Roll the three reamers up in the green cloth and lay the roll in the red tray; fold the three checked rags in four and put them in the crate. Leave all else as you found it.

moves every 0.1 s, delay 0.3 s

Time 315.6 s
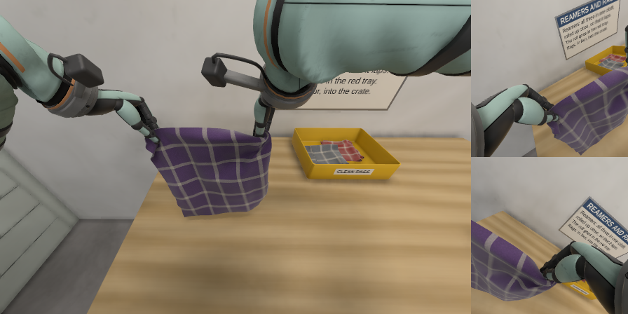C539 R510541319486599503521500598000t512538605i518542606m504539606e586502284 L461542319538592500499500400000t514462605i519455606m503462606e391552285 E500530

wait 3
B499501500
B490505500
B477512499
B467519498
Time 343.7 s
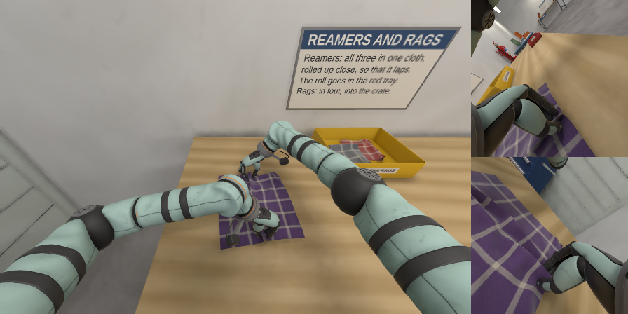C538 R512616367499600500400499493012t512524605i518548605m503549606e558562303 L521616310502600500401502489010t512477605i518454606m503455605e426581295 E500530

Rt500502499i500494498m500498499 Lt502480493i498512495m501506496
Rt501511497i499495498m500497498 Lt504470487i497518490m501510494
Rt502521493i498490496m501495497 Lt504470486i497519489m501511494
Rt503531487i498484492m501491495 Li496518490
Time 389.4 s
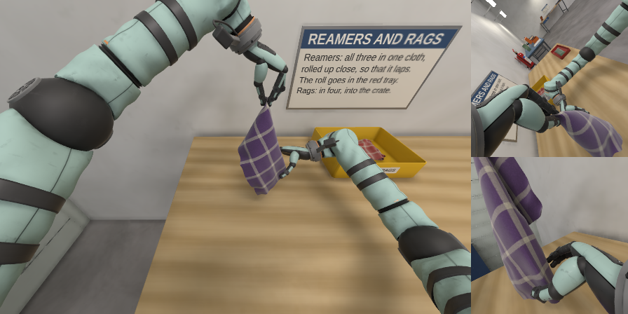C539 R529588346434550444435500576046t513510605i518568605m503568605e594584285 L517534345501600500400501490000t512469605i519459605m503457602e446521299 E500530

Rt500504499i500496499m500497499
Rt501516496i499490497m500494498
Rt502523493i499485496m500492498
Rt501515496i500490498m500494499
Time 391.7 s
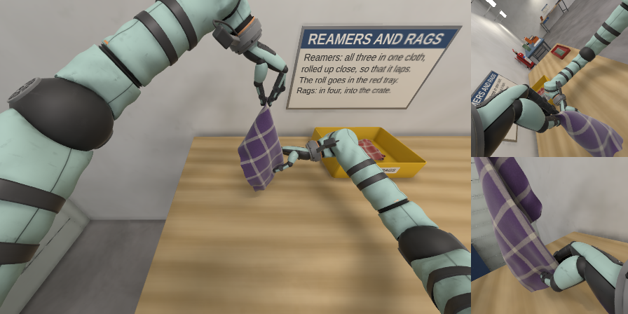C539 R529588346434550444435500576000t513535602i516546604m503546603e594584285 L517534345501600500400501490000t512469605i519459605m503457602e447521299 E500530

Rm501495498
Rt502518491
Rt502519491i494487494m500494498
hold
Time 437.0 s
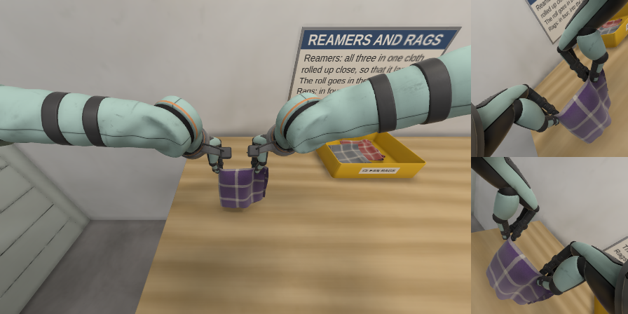C538 R512572333486599499479498598000t514525604i518537604m503535604e585498280 L488572331514599499485501401000t511466604i518458606m503464602e406518289 E500530

Re504512499 Le499510502
Re505514499 Le499511502
Re505516499 L500497498e499512503
R500497499e505517499 Le500513503
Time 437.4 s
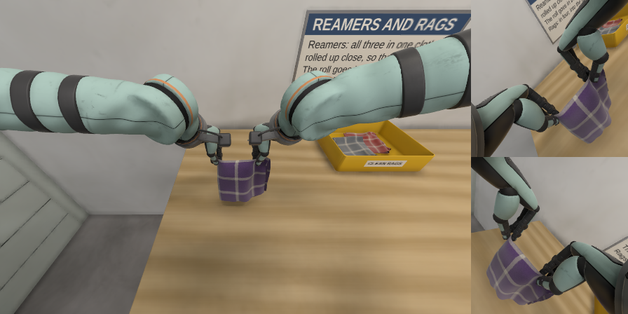C540 R512564329486599499479498598000t514525604i518537604m503535604e586493276 L488565327514599499485501401000t511466604i518458606m503464602e406513286 E500530

Re505518500 Le500514503
R500497498e504519500 Le500514503
Re504520501 Le500516504
Re504521502 Le501516505
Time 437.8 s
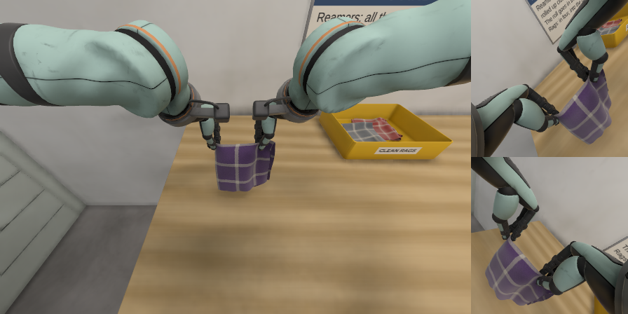C543 R512553323486599499479498598000t514525604i518537604m503535604e588488268 L488553321514599499485501401000t511466604i518458606m503464602e405507280 E500530

R500498499e503521503 L500498499e501516504
Re502521503 Le501517505
Re502519503 Le502515505
R500499499e501516504 L500499499e502513504
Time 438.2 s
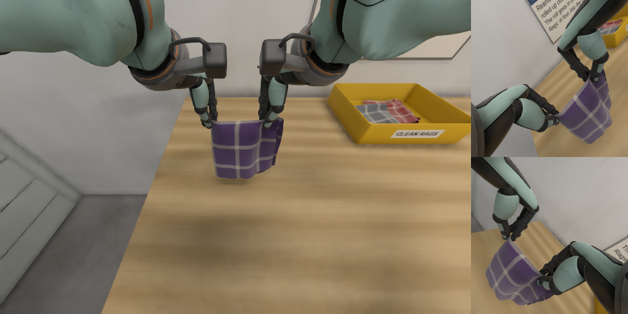C547 R513540315486599499479498598000t514525604i518537604m503535604e591484261 L488540314514599499485501401000t511466604i518458606m503464602e405500274 E500530

Re500513504 Le501511504
Re500511504 L500499498e501509504
R500500499 L500500499e501507503
R500500499
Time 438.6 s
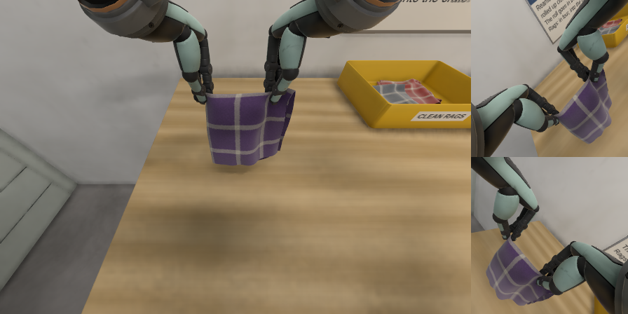C550 R513529309486599499479498598000t514525604i518537604m503535604e592481255 L488529308514599499485501401000t511466604i518458606m503464602e405495269 E500530

hold
L500499498
hold
hold
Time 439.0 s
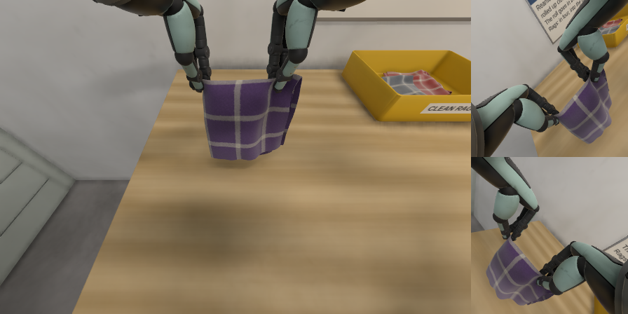C551 R513525307486599499479498598000t514525604i518537604m503535604e592481253 L488526306514599499485502401000t511466604i518458606m503464602e406494267 E500530

hold
hold
hold
B500499500
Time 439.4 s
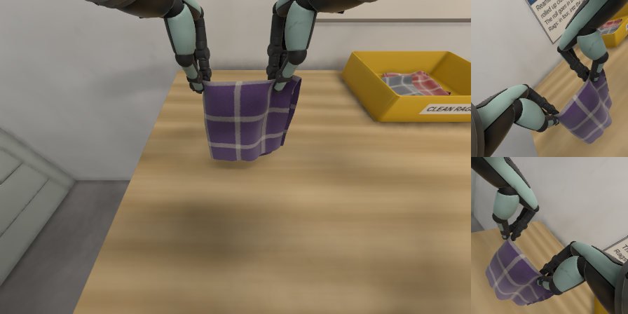C551 R513525307486599499479498598000t514525604i518537604m503535604e592481254 L488526306514599499485502401000t511466604i518458606m503464602e406494268 E500530

B500494500
B500486500
B500477500
B501469500
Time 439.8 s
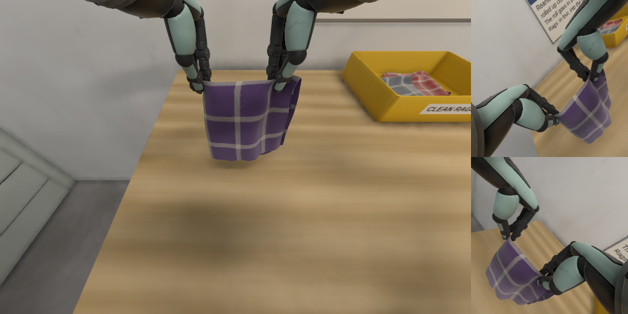C551 R513525307486599499479498598000t514525604i518537604m503535604e592481254 L488526306514599499485502401000t511466604i518458606m503464602e406494268 E500530

B501461500
B500455500
B500449500
B500443500
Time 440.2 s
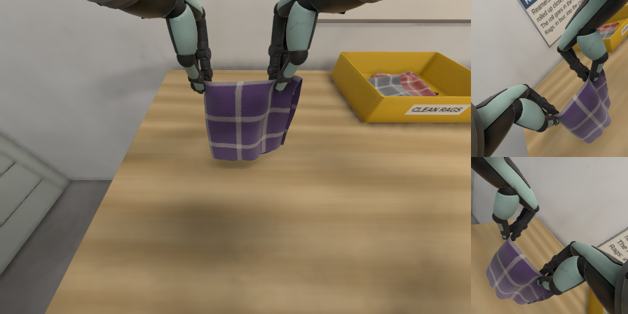C551 R513525307486599499479498598000t514525604i518537604m503535604e593481254 L489526306514599499485502401000t511466604i518458606m503464602e407494268 E500530

B500439500
B500435500
B501433500
B501432500
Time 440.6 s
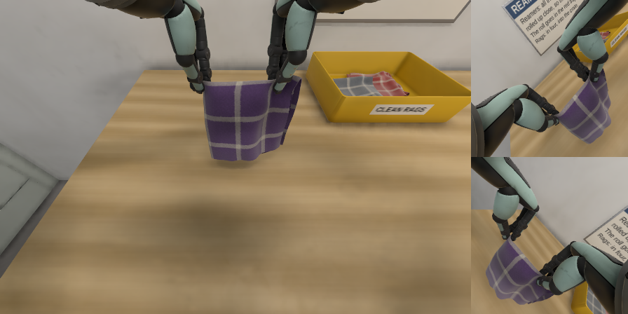C551 R513525307486599499479498598000t514525604i518537604m503535604e590481254 L488526306514599499485502401000t511466604i518458606m503464602e403494268 E500530

B500431500
B500433500
B501435500
B501438500
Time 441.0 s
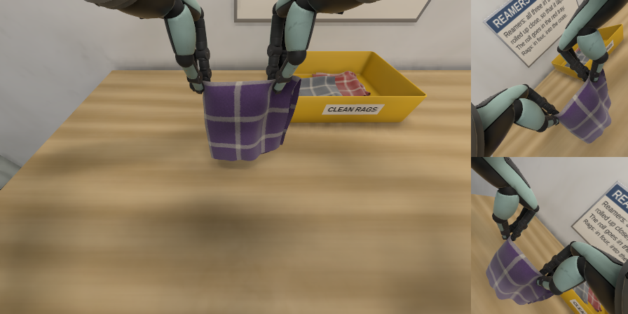C551 R513526307486599499479498598000t514525604i518537604m503535604e592481254 L488526306514599499485501401000t511466604i518458606m503464602e406494268 E500530

B500442500
B500446500
B500452500
B500459500
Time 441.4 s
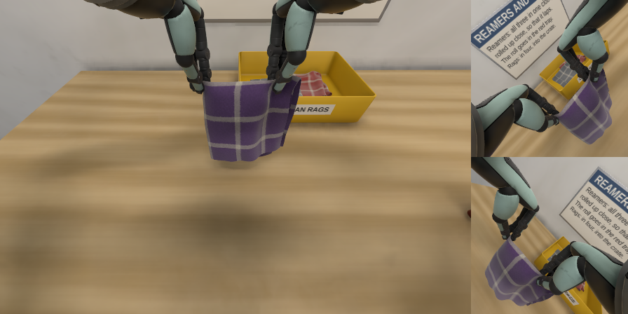C551 R513526307486599499479498598000t514525604i518537604m503535604e588481254 L488526306514599499485501401000t511466604i518458606m503464602e402494268 E500530

B500466500
B500474500
B500483500
B500491500
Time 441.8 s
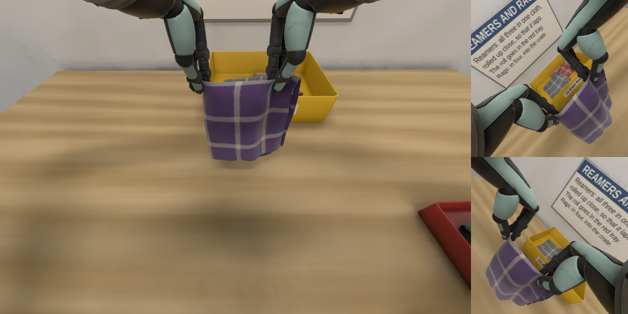C551 R512526307486599499479498598000t514525604i518537604m503535604e589481254 L488526306514599499485501401000t511466604i518458606m503464602e403494268 E500530

hold
hold
hold
hold
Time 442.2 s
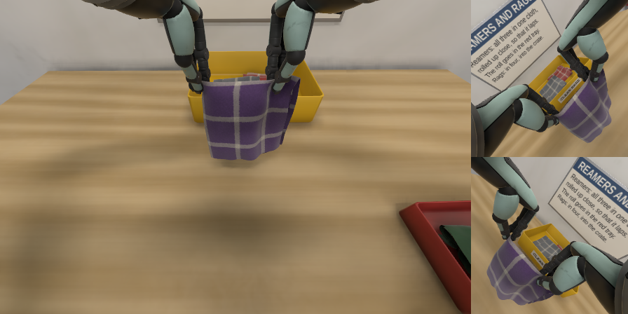C551 R512526307486599499479498598000t514525604i518537604m503535604e591481254 L488526306514599499485501401000t511466604i518458606m503464602e404494267 E500530

hold
hold
hold
hold
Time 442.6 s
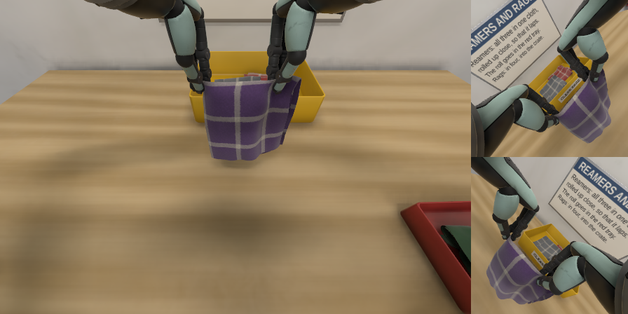C551 R513526307486599499479498598000t514525604i518537604m503535604e592481254 L488526306514599499485501401000t511466604i518458606m503464602e406494268 E500530

R500499504 L500499504
R500499509e498507511 L500499509
R500499514e499510516 L500499514
R500500517e498512518 L500500517
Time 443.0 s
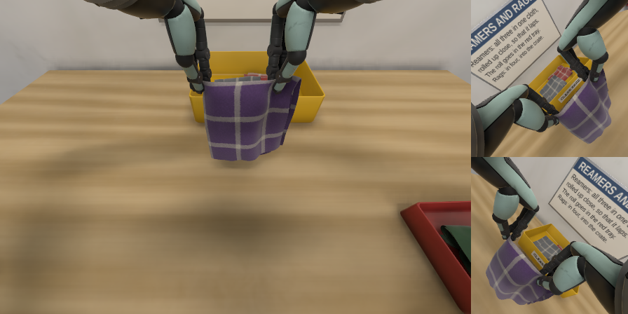C551 R513526308486599499479498598000t514525604i518537604m503535604e592481254 L488526306514599499485501401000t511466604i518458606m503464602e406494268 E500530

R500500517e498513518 L500500517
R500500516e498514518 L500501517
R500500516e498513517 L500500517
R500501516e496511514 L500501516
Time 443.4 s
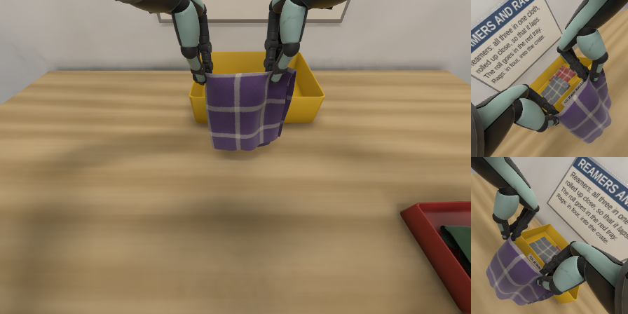C551 R512526314486599499479498598000t514525604i518537604m503535604e592484259 L488527313514599499485501401000t511466604i518458606m503464602e407496270 E500530

R500502516 L500502515
R500503516 L500502516
R500502515 L500501516
R500502514 L500502514
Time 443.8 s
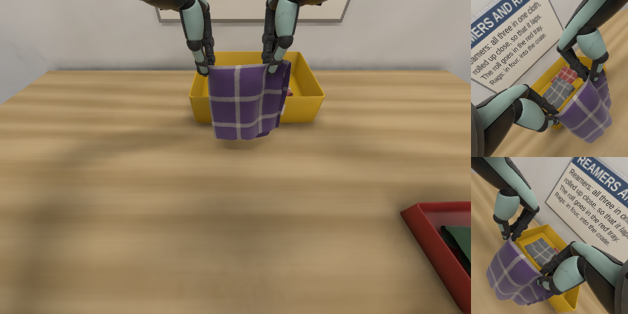C551 R512527322486599499479498598000t514525604i518537604m503535604e591489265 L488527321514599499485501401000t511466604i518458606m503464602e409498273 E500530

R500502514 L500503514
R500503514 L500503515
R500504514 L500503514
R500503514 L500504513
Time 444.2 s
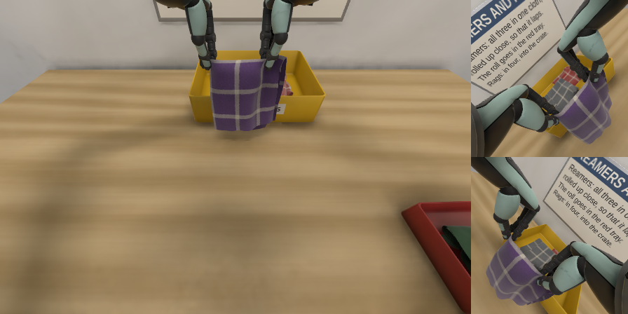C551 R512528329486599499479499598000t514525604i518537604m503535604e588491269 L488529328514599499485501401000t511466604i518458606m503464602e411501276 E500530

R500504513 L500505513
R500506512 L500505513
R500508512 L500507512
R500509512 L500509512
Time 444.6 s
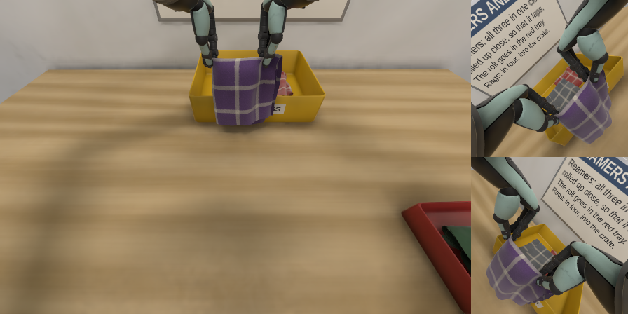C551 R512531336486599498479499598000t514525604i518537604m503535604e586493272 L488531335514599499485501401000t511466604i518458606m503464602e413503278 E500530

R500510512 L499510512
R500511512 L499512511
R500511511 L500511511
R500511511 L500511512
